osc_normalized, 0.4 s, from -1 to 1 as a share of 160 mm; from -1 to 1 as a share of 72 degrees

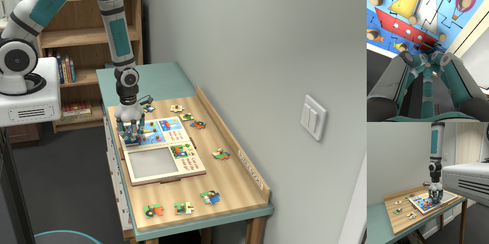R 391 53 63, 0 0 -100, -44 -90 0, 6, tips 0 -11 146, 10 -3 147, 6 8 147, -6 9 146, -11 -3 146. Base. Camera 228 -1215 911, 24 82 -53, 96 -27 1

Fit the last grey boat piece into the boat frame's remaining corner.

[0.004, 0.001, -0.044, -0.001, 0.001, 0.014, 0.90, 0.000, 0.000, 0.000, 0.000, 0.000, 0.000, 0.000, 0.000, 0.000, 0.000, 0.000, 0.000, 0.000, 0.000, 0.000, 0.000, 0.000, 0.000]
